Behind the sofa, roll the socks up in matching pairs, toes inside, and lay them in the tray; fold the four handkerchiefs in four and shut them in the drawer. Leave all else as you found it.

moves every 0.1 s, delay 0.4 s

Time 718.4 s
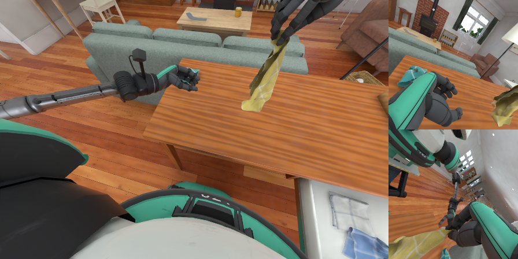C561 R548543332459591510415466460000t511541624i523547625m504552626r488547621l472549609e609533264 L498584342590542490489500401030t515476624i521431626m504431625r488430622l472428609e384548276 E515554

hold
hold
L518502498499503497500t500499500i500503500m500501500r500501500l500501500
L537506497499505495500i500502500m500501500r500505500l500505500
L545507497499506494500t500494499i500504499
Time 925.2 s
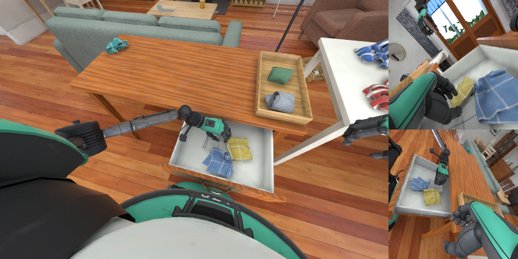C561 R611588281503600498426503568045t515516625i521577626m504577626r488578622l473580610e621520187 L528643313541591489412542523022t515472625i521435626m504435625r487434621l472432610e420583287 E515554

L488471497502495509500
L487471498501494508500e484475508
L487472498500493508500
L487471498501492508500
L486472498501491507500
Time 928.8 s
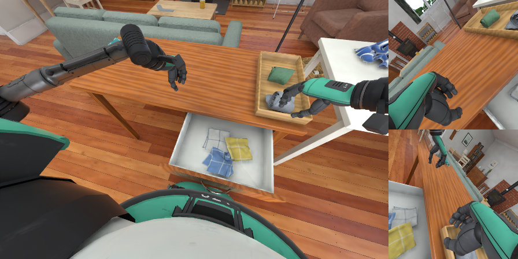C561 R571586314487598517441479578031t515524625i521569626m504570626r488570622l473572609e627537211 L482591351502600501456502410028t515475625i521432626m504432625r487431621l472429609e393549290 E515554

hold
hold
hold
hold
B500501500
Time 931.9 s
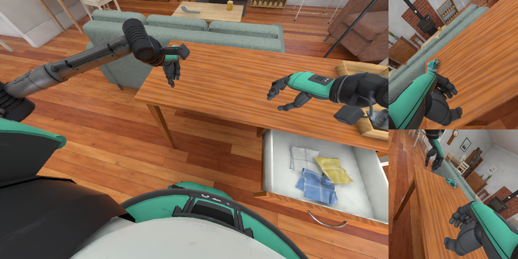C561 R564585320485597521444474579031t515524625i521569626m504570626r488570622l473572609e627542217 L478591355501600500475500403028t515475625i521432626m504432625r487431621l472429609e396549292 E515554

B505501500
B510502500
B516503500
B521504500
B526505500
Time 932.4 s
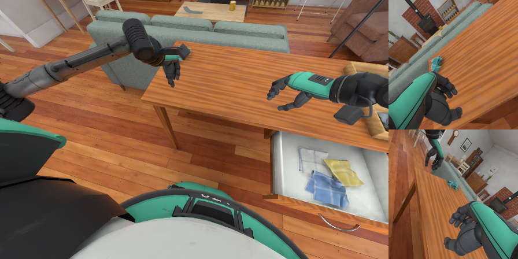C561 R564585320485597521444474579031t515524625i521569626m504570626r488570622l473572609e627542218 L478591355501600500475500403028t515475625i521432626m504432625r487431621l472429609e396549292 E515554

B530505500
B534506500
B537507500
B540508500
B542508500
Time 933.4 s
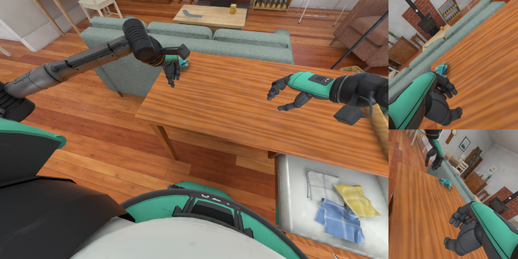C561 R564585320485597521444474579031t515524625i521569626m504570626r488570622l473572609e627542218 L478591355500600500475500403028t515475625i521432626m504432625r487431621l472429609e395549292 E515554

B535507500
B531506500
B527505500
R500499498 B522504501
B516503501
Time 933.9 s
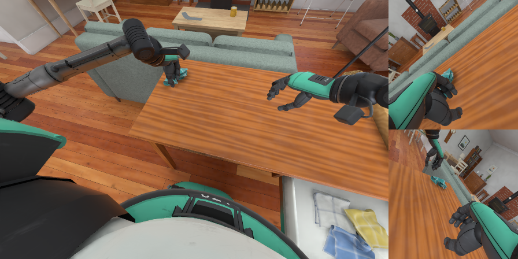C561 R564585320485597521444474579031t515524625i521569626m504570626r488570622l473572609e627542219 L478591355500600500475500403028t515475625i521432626m504432625r487431621l472429609e395549294 E515554

B510502500
B505501500
hold
hold
hold
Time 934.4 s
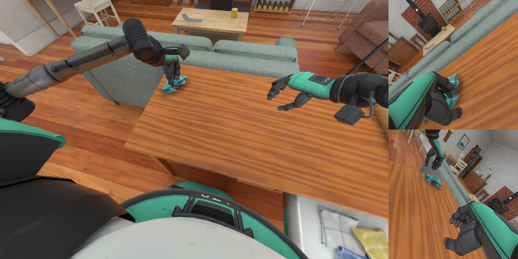C562 R564586320485597521444474579031t515524625i521569626m504570626r488570622l473572609e627542217 L478591355500600499475499403028t515475625i521432626m504432625r487431621l472429609e395549291 E515554

hold
hold
B500507503
B501519508
B501533513
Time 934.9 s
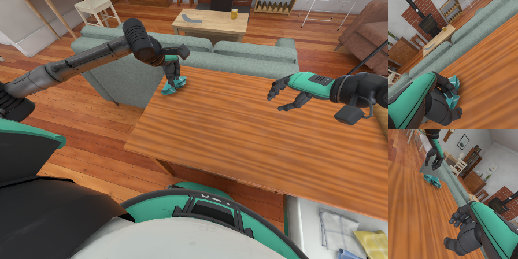C561 R564585320485597521444474579031t515524625i521569626m504570626r488570622l473572609e627542218 L478591355500600500475500403028t515475625i521432626m504432625r487431621l472429609e395549292 E515554

B501542516
B500545517
B500540516
B501528511
B501512505
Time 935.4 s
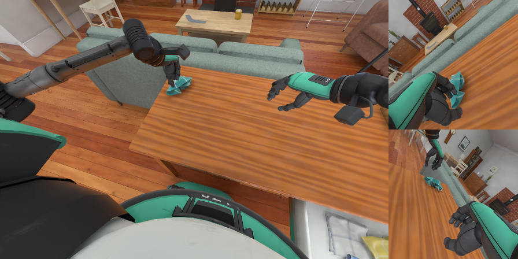C561 R564586320484596521444473579031t515524625i521569626m504570626r488570622l473572609e625542218 L477590355500600500475500403028t515475625i521432626m504432625r487431621l472429609e393549292 E515554

hold
hold
hold
hold
hold
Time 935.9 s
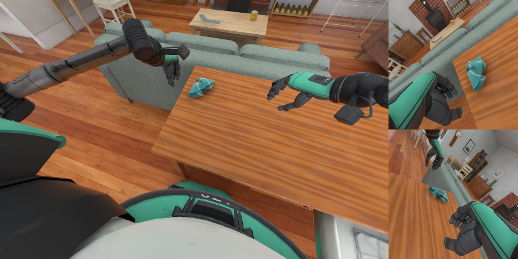C561 R565585320485597521444474579031t515524625i521569626m504570626r488570622l473572609e629542217 L478591355501600500475500403028t515475625i521432626m504432625r487431621l472429609e397549291 E515554

hold
hold
R495507511502500502500
R487513523505500503500
R483517528506499504500
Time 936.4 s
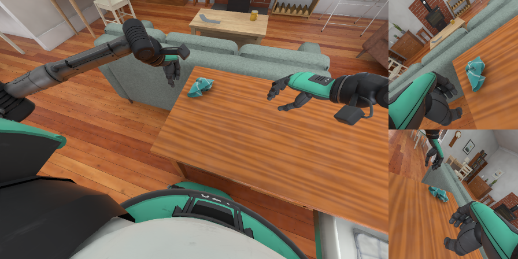C561 R564585320485597521444474579031t515524625i521569626m504570626r488570622l473572609e628542217 L478591355501600500475500403028t515475625i521432626m504432625r487431621l472429609e396549292 E515554

R484516528506499504500
R485516527506500504500
R484516527506500504500
R484517527506500504500
R483516527507500503500
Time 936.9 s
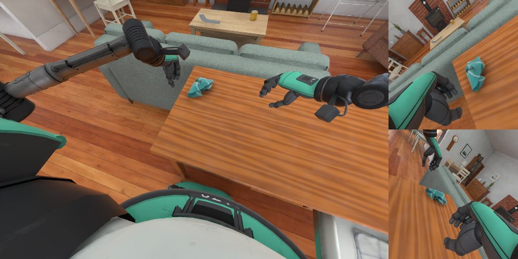C561 R560589326482595525445469577031t515524625i521569626m504570626r488570622l473572609e625547224 L478591355500600500475500403028t515475625i521432626m504432625r487431621l472429609e395549292 E515554

R483515527506500503500
R483516527505500503500
R483516527504500503500
R482515527505500503500
R482514527505501503500
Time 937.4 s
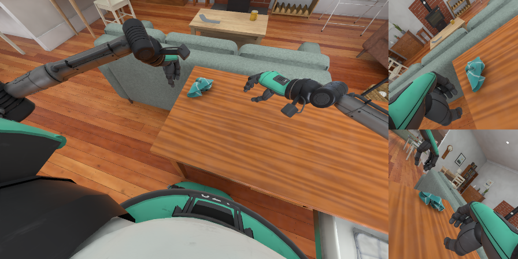C561 R551598342474590535447456573031t515524625i521569626m504570626r488570622l473572609e619558236 L478591355500600500475500403028t515475625i521432626m504432625r487431621l472429609e395549292 E515554

R482515527505501503500
R481515527504500502500e478509523
R483514525504500502500e478509521
R489509516
hold
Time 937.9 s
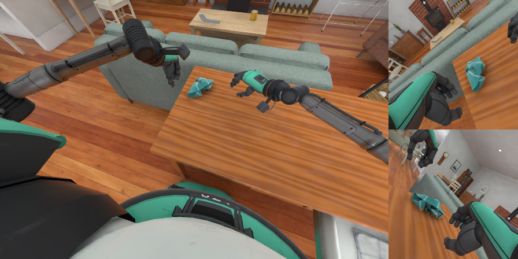C561 R541606357469585542450448569031t515524625i521569626m504570626r488570622l473572609e610567248 L478591355500600500475500403028t515475625i521432626m504432625r487431621l472429609e395549292 E515554

R501499501501501500500
hold
hold
hold
hold
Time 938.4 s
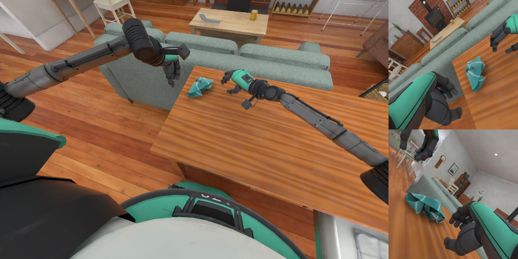C561 R533612367466582546451443566031t515524625i521569626m504570626r488570622l473572609e601571256 L478591355500600500475500403028t515475625i521432626m504432625r487431621l472429609e395549292 E515554

R499499500
hold
hold
hold
R493501505502498504500t500499500i500501500m500501500r500501500l500501500
R487501509504497507500
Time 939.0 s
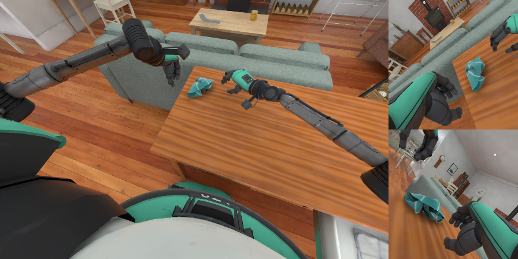C561 R533612367466582546452443566031t515524625i521569626m504570626r488570622l473572609e601571256 L478591355500600500475500403028t515475625i521432626m504432625r487431621l472429609e395549292 E515554

R485502511505497509500
R487502512505497509500
R487503512506497509500
R488503512506497509500
R488503512505498508500
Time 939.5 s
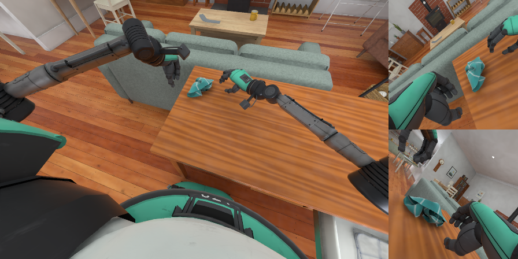C561 R530612369461579547453438563032t515523625i521570626m504570626r488571622l473573609e596576256 L477591355500600500475500403028t515475625i521432626m504432625r487431621l472429609e395549292 E515554

R488502513504498506500
R488502515502499504500
R489502514
R494501509
R498500503
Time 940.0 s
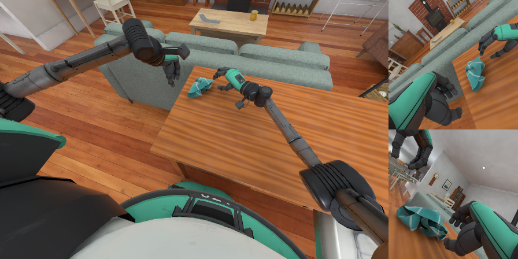C561 R523613375445566552462426555032t515523625i521570626m504570626r488571622l473573609e577586258 L478591355500600500475500403028t515475625i521432626m504432625r487431621l472429609e395549292 E515554

hold
hold
R499501502
R497502504
R496501505
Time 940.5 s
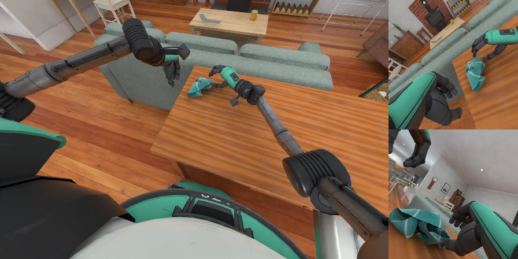C561 R519614381442563552464423553032t515523625i521570626m504570626r488571622l473573609e568584264 L478591355500600500475500403028t515475625i521432626m504432625r487431621l472429609e395549292 E515554

R496500505
R496500505
R495499505
R496499505
R496499505
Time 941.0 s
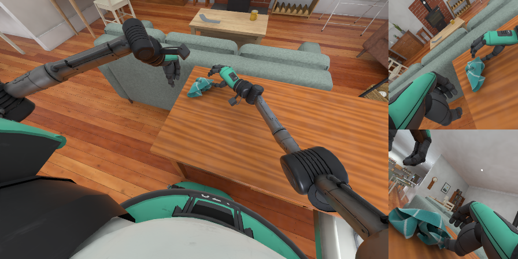C561 R518614382443563552464423553032t515523625i521570626m504570626r488571622l473573609e566583266 L478591355500600500475500403028t515475625i521432626m504432625r487431621l472429609e395549292 E515554

R495499505
R496499505
R498500503e499494505
hold
hold
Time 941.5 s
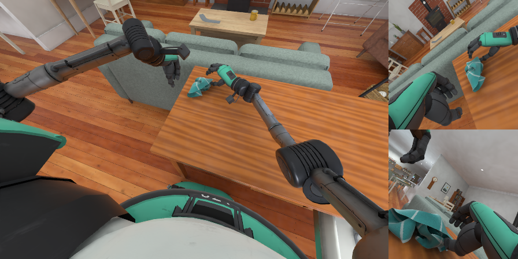C561 R515614385442563552464423553032t515523625i521570626m504570626r488571622l473573609e563580269 L478591355500600500475500403028t515475625i521432626m504432625r487431621l472429609e395549292 E515554

hold
hold
hold
R499497501
R498495502
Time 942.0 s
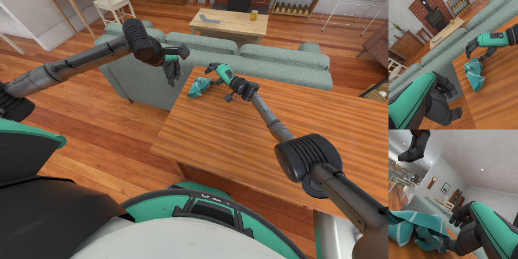C561 R514614386443563552464423553032t515523625i521570626m504570626r488571622l473573609e562578271 L478591355500600500475500403028t515475625i521432626m504432625r487431621l472429609e395549292 E515554

R497495502
R497497502e502496502
R496498502e501495503
R496498502e499495504
R494499502e496495504
R494499503e496495505
R496499502e497497503
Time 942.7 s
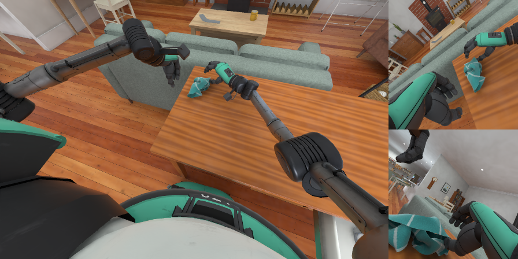C561 R513613387443563552464423553032t515523625i521570626m504570626r488571622l473573609e562577272 L478591355500600500475500403028t515475625i521432626m504432625r487431621l472429609e395549292 E515554

hold
hold
hold
Rt500504500i500496500m500497500r500496500l499497500
R500501499t500506500i500494500m500494500r500494500l499495500
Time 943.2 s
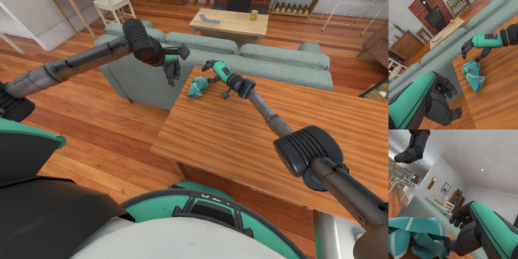C561 R510612388443563552464423553032t515523625i521570626m504570626r488571622l473573609e561575274 L478591355500600500475500403028t515475625i521432626m504432625r487431621l472429609e395549292 E515554

Rt500506500i500494500
Rt500506500i500494500m500494500r500494500l500495500
R500500499t500505500i500494500m500494500r500494500l500495500
R500501498t500505500i500494500m500494500r500494500l500495500e505500499
Rt500505500i500494500m500494500r500494500l500495500
R501500499t500505500i500494500m500494500r500494500l500495500
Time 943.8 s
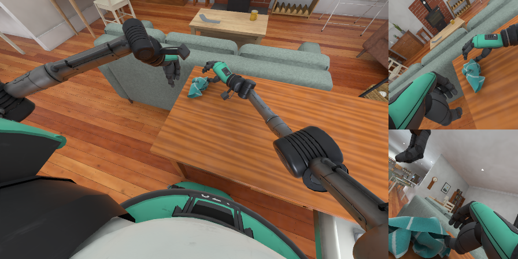C561 R510612388443563552464423553024t515527625i521566626m504567626r488567622l472570609e561575274 L478591355500600500475500403028t515475625i521432626m504432625r487431621l472429609e395549292 E515554

Rt500505500i500493500m500494500r500494500l500495500
R500501498t500506499i500493499m500494499r500494499l500495500
Rt500506500i500493499m500494500r500494499l500495500
R500501498t500505500i500494499m500494500r500494500l500495500
Rt500506500m500495500l501495500
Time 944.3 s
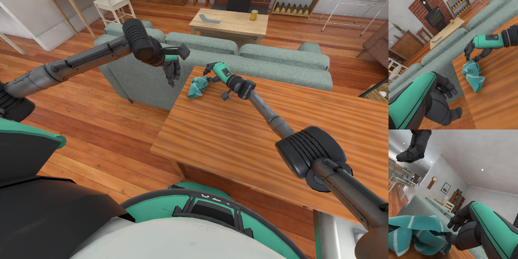C561 R510613387443563552464423553007t515535625i521557626m504557626r488557622l472561609e562575274 L478591355500600500475500403028t515475625i521432626m504432625r487431621l472429609e395549292 E515554

Rt500507499r500497500l501495500
Rt501512496i499494498m500496498l500495500
Rt502519493i498490496m500494497
Rt502525490i498487495m501493496l500498500
Rt502524491
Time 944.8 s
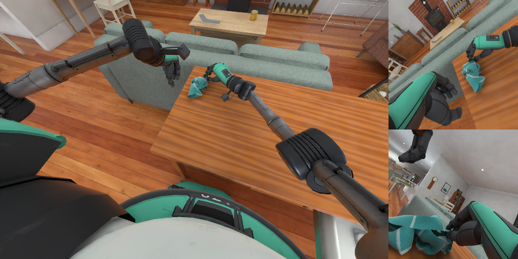C561 R510613387443563552464423553000t515538626i522550626m504549626r488549622l472554609e563576273 L478591355500600500475500403028t515475625i521432626m504432625r487431621l472429609e395549292 E515554

Rt502523491
hold
hold
hold
hold
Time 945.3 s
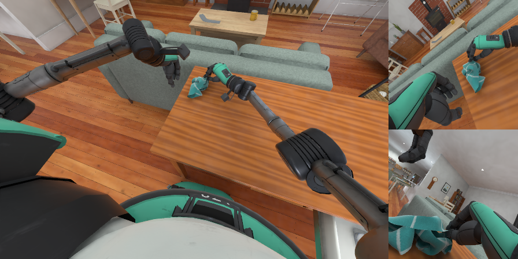C561 R510613387443563552464423553000t515541625i522549625m504546625r488547622l472549609e563576273 L478591355500600500475500403028t515475625i521432626m504432625r487431621l472429609e395549292 E515554

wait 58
Re496502499
R500499500
Re491504498
R499499500
Re490504498
R502497500499501499500 L501500499501501500500
R504492496496505496500e510516485 L503499497502505498500
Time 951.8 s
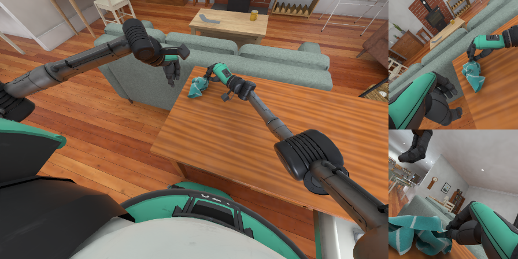C561 R510613387443563552464423553000t515541625i523549625m505547625r488547622l473549609e562576273 L478591355500600500475500403028t515475625i521432626m504432625r487431621l472429609e395549292 E515554

R506485493494507494500e526517481 L505499495503509497500
R505482491494508494500 L506499495504510496500
R504483491494508494500 L506500495504509496500
R503484491494506495500e538487499 L505500496503508496500
R503486491494505497500e525490498 L504500497503507497500
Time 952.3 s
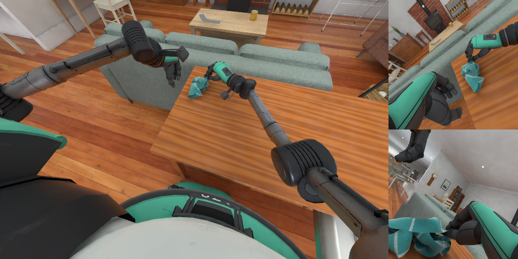C561 R512611386448568552463427558000t515541625i523549625m505547625r488547622l473549609e560580269 L478591355502600501470502405028t515475625i521432626m504432625r487431621l472429609e395549291 E515554

R503485492494505497500e511499496 L503500497503507497500
R506482491494506496500e504505493 L503500496503507497500
R510480490494506495500e501508492 L504499496503508497500
R512476489494506495500e502505494 L504499496503508497500
R512475488494506496500e505501496 L504500497502507497500
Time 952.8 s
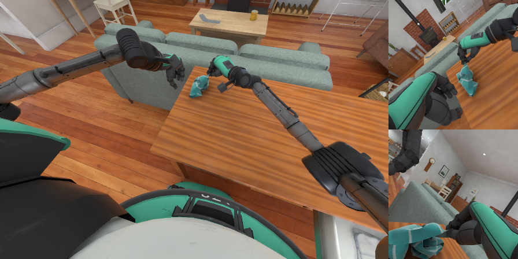C561 R515603382461578550464437569000t515541625i523550625m505547625r488547622l473549609e578579266 L481591353509599507456510411028t515475625i521432626m504432625r487431621l472429609e391548287 E515554

R512473488494505496500e507497499 L504500497502507497500
R512474487494505496500 L504500497503507497500
R513473486494505495500 L504500497503507497500
R513473485493505495500 L504500497503507497500
R513473486493505496500 L503500497503507497500
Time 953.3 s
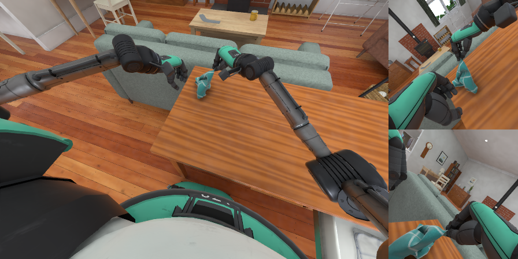C561 R520593377472584545467447578000t515541625i523550625m505547625r488547622l473549609e581581262 L483591351514598510446517417028t515475625i521432626m504432625r487431621l472429609e389546285 E515554

R513474486494505496500 L504500496503507497500
R513475485495504496500 L504500496503508497500
R513476484496505496500 L504500496503508497500
R514477483497505496500 L504500497503508497500
R513477482497505497500 L504500497503508497500
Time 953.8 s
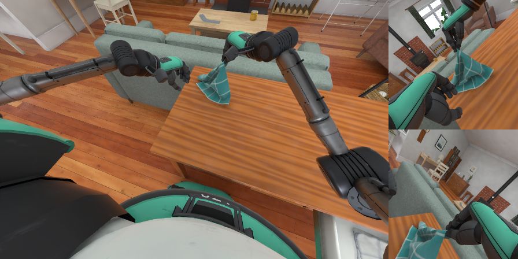C561 R529578368484591537472460587000t515541625i523550625m505547625r488547622l473549609e585578263 L486591350522597514436525427028t515475625i521432626m504432625r487431621l472429609e387545282 E515554

R513477482497505497500 L504500497503508497500
R514477483497505496500 L504500497503508497500
R514478484497505496500 L504500496503508497500
R513478484497506497500 L505499496503508497500
R513477484497505497500 L505499496503509496500
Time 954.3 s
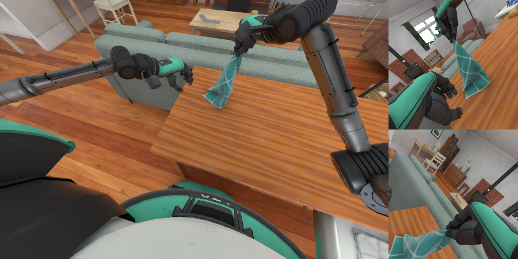C561 R536566359493594533478467592000t515541625i523550625m505547625r488547622l473549609e589574264 L488591348529595515427532439028t515475625i521432626m504432625r487431621l472429609e386545281 E515554

R513477485498504497500 L506500496504511495500
R512477486499504497500 L506501496504512495500
R512477487499504497500 L507500496505512496500
R512477487499504497500 L507500496505512496500
R512477488499504497500 L507500495505511495500
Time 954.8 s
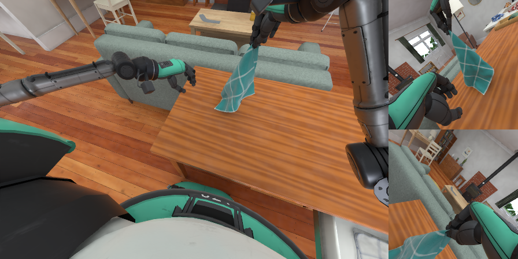C561 R543555351500596529485471595000t515541625i523550625m505547625r488547622l473549609e593568265 L491591346536592516422539452028t515475625i521432626m504432625r487431621l472429609e386545281 E515554

R508484492499503498500 L505499496503508496500
hold
R500499499
hold
hold
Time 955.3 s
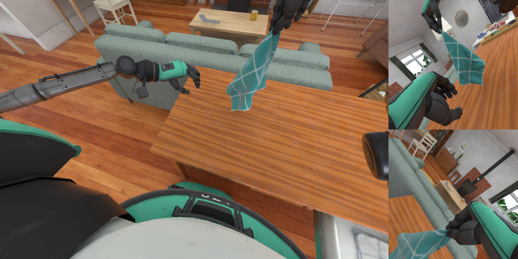C561 R551542344508596527491473596000t515541625i523550625m505547625r488547622l473549609e596562267 L495591344547587514417550474028t515475625i521432626m504432625r487431621l472429609e387549281 E515554

hold
hold
hold
L500500500
hold
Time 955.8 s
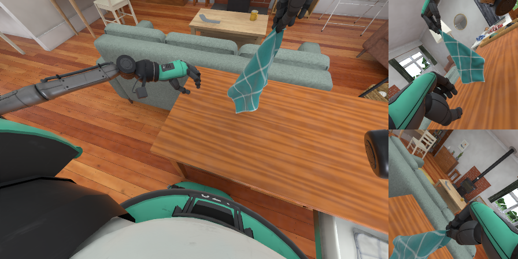C561 R551542343509596527491474596000t515541625i523550625m505547625r488547622l473549609e596561268 L495591344548587514417550475028t515475625i521432626m504432625r487431621l472429609e387550281 E515554

hold
hold
hold
hold
hold
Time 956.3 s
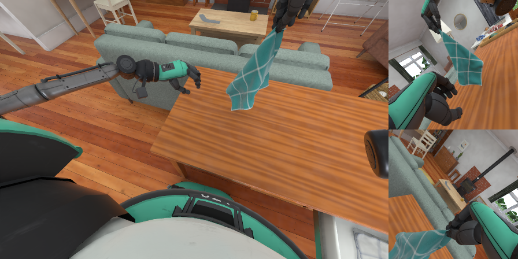C561 R551542343509596527491474596000t515541625i523550625m505547625r488547622l473549609e596561268 L495591344548587514417550475028t515475625i521432626m504432625r487431621l472429609e387550281 E515554

hold
hold
hold
hold
hold
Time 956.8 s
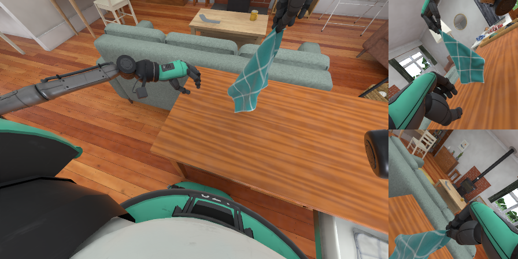C561 R551542343508596527491474596000t515541625i523550625m505547625r488547622l473549609e596561268 L495591344548587514417550475028t515475625i521432626m504432625r487431621l472429609e387550281 E515554

hold
hold
hold
hold
hold
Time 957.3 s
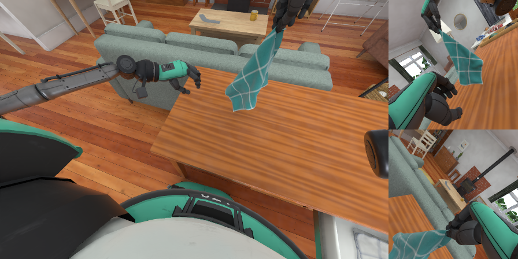C561 R551542343508596527491474596000t515541625i523550625m505547625r488547622l473549609e596561268 L496591344548587514417550475028t515475625i521432626m504432625r487431621l472429609e387550281 E515554

hold
hold
hold
hold
hold
